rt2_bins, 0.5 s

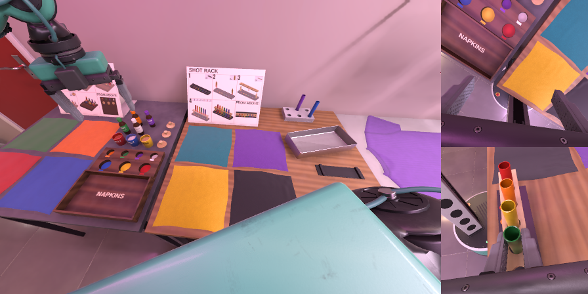R 38 -549 932, 34 69 -64, 90 -44 1, 20. L 514 139 1192, 0 0 -100, 0 -100 0, 110. Base. Camera 124 -27 1419, 60 -22 -77, -35 -94 0

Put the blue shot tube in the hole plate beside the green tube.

0 127 127 130 128 127 128 170 128 128 128 128 128 128 0 128 128 128
